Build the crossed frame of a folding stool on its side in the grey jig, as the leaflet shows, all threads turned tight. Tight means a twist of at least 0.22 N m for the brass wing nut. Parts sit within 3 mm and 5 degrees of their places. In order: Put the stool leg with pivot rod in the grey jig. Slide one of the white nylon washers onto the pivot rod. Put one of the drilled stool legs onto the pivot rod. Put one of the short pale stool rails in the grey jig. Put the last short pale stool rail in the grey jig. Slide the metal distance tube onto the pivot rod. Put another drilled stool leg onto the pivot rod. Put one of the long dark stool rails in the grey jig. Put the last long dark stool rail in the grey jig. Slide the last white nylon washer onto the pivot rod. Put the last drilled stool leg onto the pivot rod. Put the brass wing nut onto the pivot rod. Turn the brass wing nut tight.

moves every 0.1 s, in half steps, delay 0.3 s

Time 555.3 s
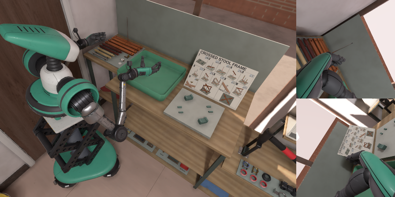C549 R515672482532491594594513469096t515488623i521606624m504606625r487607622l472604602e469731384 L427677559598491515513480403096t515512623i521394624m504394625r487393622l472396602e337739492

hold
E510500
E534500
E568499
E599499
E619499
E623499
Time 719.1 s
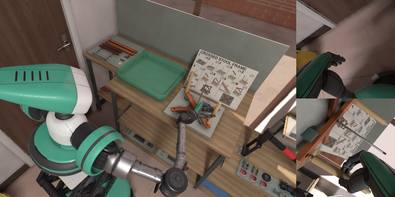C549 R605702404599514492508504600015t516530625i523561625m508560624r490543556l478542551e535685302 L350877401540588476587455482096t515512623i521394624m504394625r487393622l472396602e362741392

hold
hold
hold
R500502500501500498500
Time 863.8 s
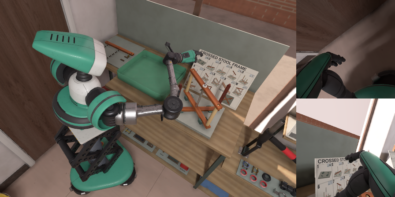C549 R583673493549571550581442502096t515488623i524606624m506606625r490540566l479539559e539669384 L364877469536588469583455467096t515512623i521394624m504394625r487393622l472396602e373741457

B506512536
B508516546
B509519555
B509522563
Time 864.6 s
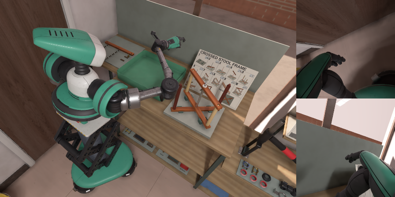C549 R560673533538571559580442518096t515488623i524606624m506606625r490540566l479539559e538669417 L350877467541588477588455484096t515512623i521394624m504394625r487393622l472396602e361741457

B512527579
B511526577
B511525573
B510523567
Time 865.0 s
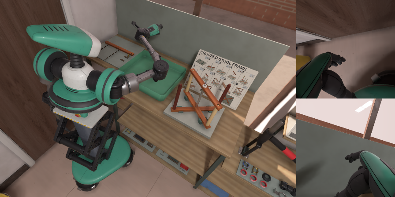C549 R522673573524571566573442536096t515488623i524606624m506606625r490540566l479539559e528669455 L334877461545588487589455504096t515512623i521394624m504394625r487393622l472396602e347741453

B509520559
B508517550
B507514540
B505510529
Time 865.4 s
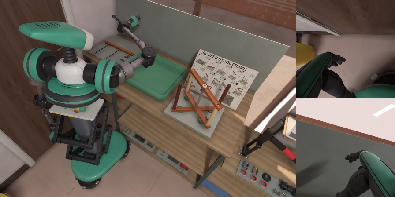C549 R475673604508571570563442552096t515488623i524606624m506606625r490540566l479539559e511669488 L319878450547588498586455526096t515512623i521394624m504394625r487393622l472396602e334741447

B503505517
hold
hold
hold
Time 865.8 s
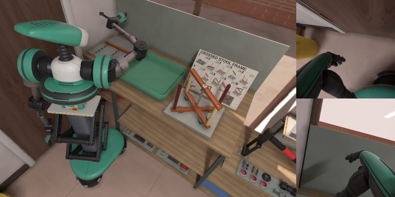C549 R451673615500571570557442558096t515488623i524606624m506606625r490540566l479539559e498669505 L313878445547588503582455535096t515512623i521394624m504394625r487393622l472396602e328741442

hold
hold
hold
hold
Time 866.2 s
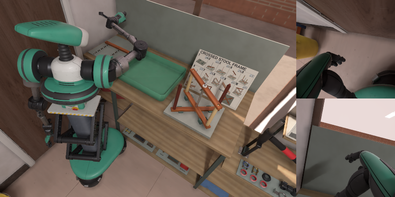C549 R451673615500571570557442559096t515488623i524606624m506606625r490540566l479539559e497669507 L313877444547588503582455535096t515512623i521394624m504394625r487393622l472396602e328741442

hold
hold
hold
hold
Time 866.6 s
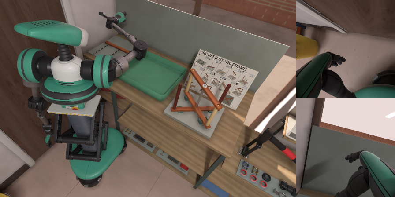C549 R451673615500571570557442559096t515488623i524606624m506606625r490540566l479539559e497669507 L313877445547588503582455535096t515512623i521394624m504394625r487393622l472396602e328741442

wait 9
R497520502492498502500t500509502i500496501m500496500
R495540503483496507500t500515502i500491501m500491500
R492558507478496510500t500517501i500488501m500488500
R491568508474496511500t500512500i500488500m501488500
R489580509468494512500t500510500i500489500m501488500e485512511
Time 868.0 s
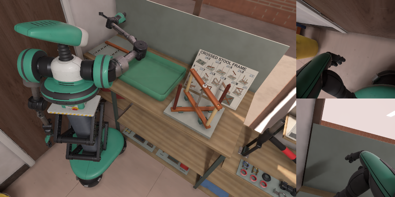C549 R451676615498574568557445561096t515492624i524603625m506604625r490540566l479539559e497669507 L313877444547588503582455535096t515512623i521394624m504394625r487393622l472396602e328741442

R489588509464492514500t500512500i500489500m500488500e484512512
R487596510462492515500t500509500i500488500m500488500e479516515
R487600510462492515500i500489500m500488500e472520516
R489594509467494515500t500503500i500495500m500495500e471522517
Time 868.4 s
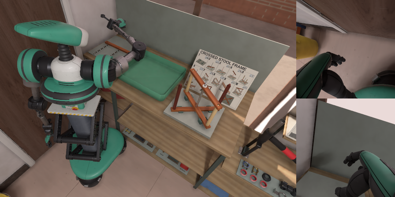C549 R448692616489586550558464573065t515508625i524588626m507588625r490540566l479539559e495672509 L313877444547588503582455535096t515512623i521394624m504394625r487393622l472396602e328741442

R491584508472496512500i500495500m500495500
R494572506479496508500t500503500m500497500
R498558504489498504500t500504500i500497500
R500548500495500503500i500498499
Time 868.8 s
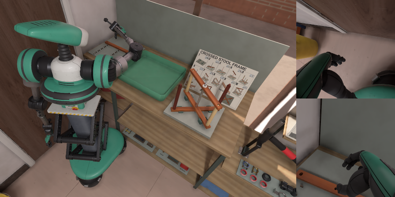C549 R445713617478594526557491582046t515516625i524577626m506577625r490540566l479539559e489676512 L313877445547588503582455535096t515512623i521394624m504394625r487393622l472396602e328741443

R500536500498500501500t500501500i500499500
R500520500t500501500
hold
hold
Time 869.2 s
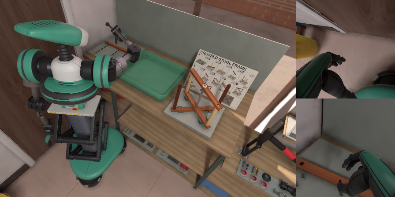C549 R445725617474595517556500583038t515520625i524573625m506574625r490540566l479539559e485681513 L313877444547588503582455535096t515512623i521394624m504394625r487393622l472396602e328741442

hold
hold
hold
R498500501
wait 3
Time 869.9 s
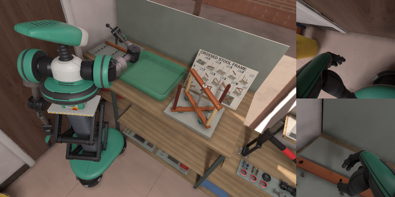C549 R445727617474595517555500583038t515520625i524573626m506574625r490540566l479539559e485682513 L313877445547588503582455535096t515512623i521394624m504394625r487393622l472396602e328741442

R503518498
R507536496
R509542495
R508536498e504508495
R505530497
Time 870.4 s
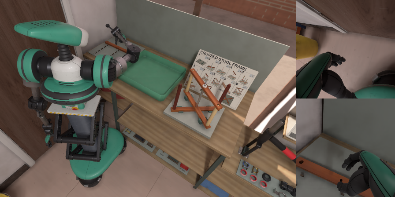C549 R444727618474595517555500583038t515520625i524573626m506574625r490540566l479539559e485683513 L313877445547588503582455535096t515512623i521394624m504394625r487393622l472396602e328741442

R502524499
R500522500
R500516500
R500508500
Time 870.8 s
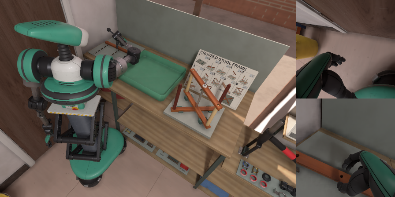C549 R446736617474595517555500583038t515520625i524573626m506574625r490540566l479539559e486685512 L313877445547588503582455535096t515512623i521394624m504394625r487393622l472396602e328741442

hold
hold
Rt500505500i500494500m500495500
hold
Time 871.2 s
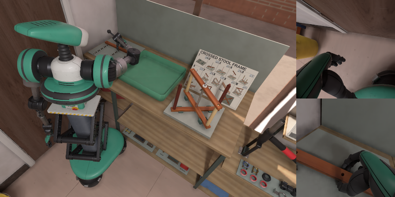C549 R446740617474595517555500583038t515520625i524573626m506573625r490540566l479539559e485687512 L313877445547588503582455535096t515512623i521394624m504394625r487393622l472396602e328741442

Rt500505500i500494500
Rt500505500i500494500m500495500
Rt499500500i500494500m500495500
Rt500499500i500499500m500495500
Rm499494499
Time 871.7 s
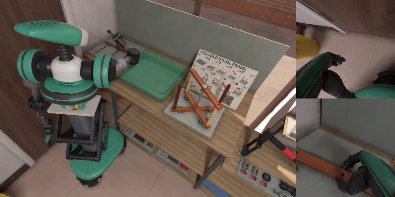C549 R446740617474595517555500583031t515524625i524568626m507571625r490540566l479539559e485687512 L313877445547588503582455535096t515512623i521394624m504394625r487393622l472396602e328741442

R499502498m499494499
hold
Rt500510498i499494499m500497499
Rt502524493i498487496m500491496r500501498l500500498
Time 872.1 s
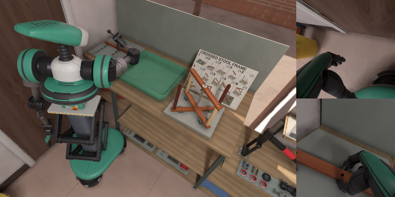C549 R446740617474595517556500583029t515523625i524567626m507567626r490540566l479539559e485687512 L313877445547588503582455535096t515512623i521394624m504394625r487393622l472396602e328741442

Rt503536487i497482494m499485493r500500497
R500490500t504537485i497480493m499483492l501500497
R500468500r500500497
R502442499t504533487i498482493m499484493r500500497l501501498
R504424495500498500500t503526491i499485495m499488495l500500498
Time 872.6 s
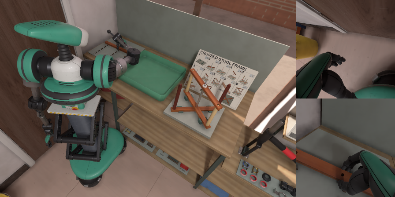C549 R446740617474595517555500583024t515526624i524565626m507565625r490540564l479540558e485687512 L313877444547588503582455535096t515512623i521394624m504394625r487393622l472396602e328741442

R514416485500492500500t503529489i498483494m499486494r500500497l500500498
R528410472503480501500t504533487i498482493m500484493l500500498e554464473
R541410460504472500500t504536485i497480493m500483493r500501497l500501498e568466458
R549410453504468500500l500501498e568472451
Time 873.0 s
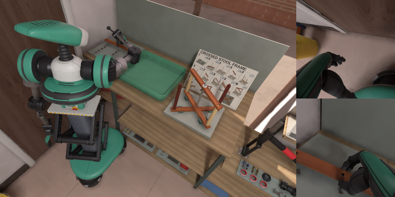C549 R446730616474595517555500583024t515526624i524565626m506565625r490540561l479540555e487683512 L313877445547588503582455535096t515512623i521394624m504394625r487393622l472396602e328741442

R550412450504466502500r500501498l500501498e562474448
R550414450504466502500r500501498
R548410451504466500500
R550412450504466500500
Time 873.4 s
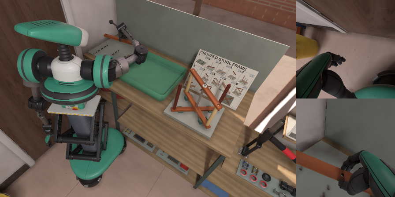C549 R454711609472595515540497592024t514526624i524564626m507565625r490541558l478541553e500677504 L313877445547588503582455535096t515512623i521394624m504394625r487393622l472396602e328741442

R550412450504464502500t505536485m498482492r500502499l500501499
R550412450503466501500
R550412450504466500500
R550412450504466500500
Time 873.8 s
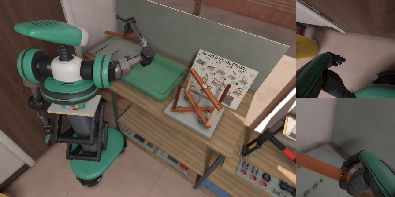C549 R464693598469594510516494599024t514526624i524564626m507565625r490541556l478541551e510672494 L313877445547588503582455535096t515512623i521394624m504394625r487393622l472396602e328741443

R550412450505466501500
R548412451504466502500e504472491
R548412451503466501500
R548414451504466500500
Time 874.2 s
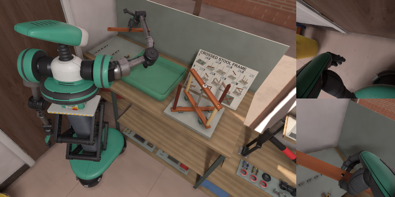C549 R475675587467594505491491599024t514526624i524565626m506565625r490543556l478542550e514668488 L313877445547588503582455535096t515512623i521394624m504394625r487393622l472396602e328741443

R543422454504468500500
R539430459503470501500
R532442467503476501500
R524454474502482499500
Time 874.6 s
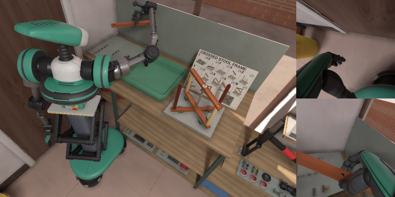C549 R485656577466594500467488594024t514526624i524565626m506565625r490543556l478542550e514663487 L313877445547588503582455535096t515512623i521394624m504394625r487393622l472396602e328741443

R516470484500488500500
hold
hold
R500500500
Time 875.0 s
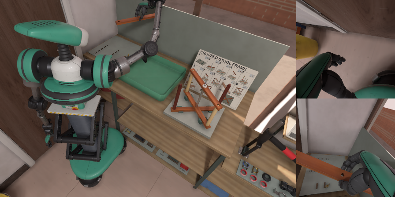C549 R492644570466594496451486586024t514526624i524565626m506565625r490543556l478542550e511656490 L313877444547588503582455535096t515512623i521394624m504394625r487393622l472396602e328741443

Rt506536485i497480492
B499499499
B497495496
B494490491
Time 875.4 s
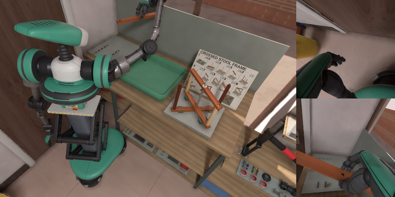C549 R493642569466594495449486585024t514526624i524565626m506565625r490543556l478542550e510655491 L313877445547588503582455535096t515512623i521394624m504394625r487393622l472396602e328741443

B491484486
B488479481
B484474477
B481471473
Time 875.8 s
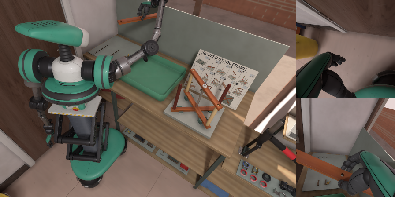C549 R498642566466594495451486586024t515526624i524564626m506565625r490543556l478542550e513655488 L315878444547588502583455533096t515512623i521394624m504394625r487393622l472396602e330741442

B479467470
B477463466
B475460464
B474458462
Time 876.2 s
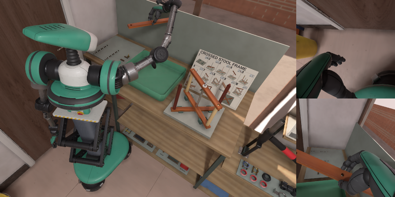C549 R515642552465594497456486589024t515526624i524564626m506565625r490543556l478542550e526655473 L325877442547588499585455528096t515512623i521394624m504394625r487393622l472396602e340741439

B473457461
B472456460
B472456460
B473457460
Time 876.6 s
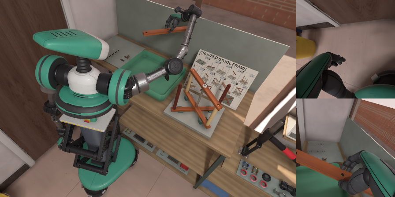C549 R546642524465594502467486594024t515526624i524564626m506565625r490543556l478542550e544655448 L344877437547588494588455518096t515512623i521394624m504394625r487393622l472396602e356741434

R499498499 B474458462
B475460464
B477463466
B479466469
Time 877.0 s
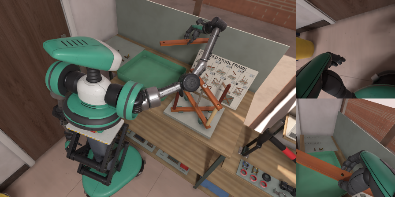C549 R573642492466594506479486597024t515526624i524564626m506565625r490543556l478542550e562655417 L362877430545588488589455507096t515512623i521394624m504394625r487393622l472396602e373741425

B481469473
B484474476
B487479480
B490484485
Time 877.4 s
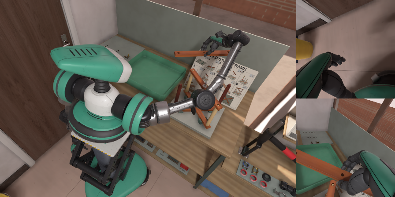C549 R591642463466594509488486598024t515526624i524564626m506565625r490543556l478542550e574655388 L376877423544588484589455499096t515512623i521394624m504394625r487393622l472396602e387741416

B493489491
B497495495
hold
hold
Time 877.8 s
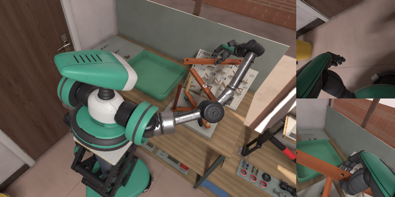C549 R600642448467594511493486599024t515526624i524564626m506565625r490543556l478542550e580655371 L382877419543588482589455494096t515512623i521394624m504394625r487393622l472396602e395741410

hold
hold
hold
hold
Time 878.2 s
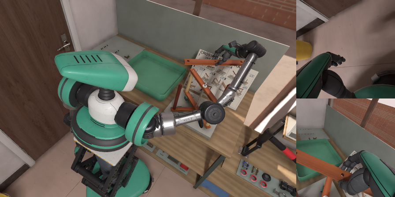C549 R601642446467594511494486599024t515526624i524564626m506565625r490543556l478542550e580655369 L384877418543588481589455493096t515512623i521394624m504394625r487393622l472396602e396741409

hold
R495520497
R492544490
R492562483
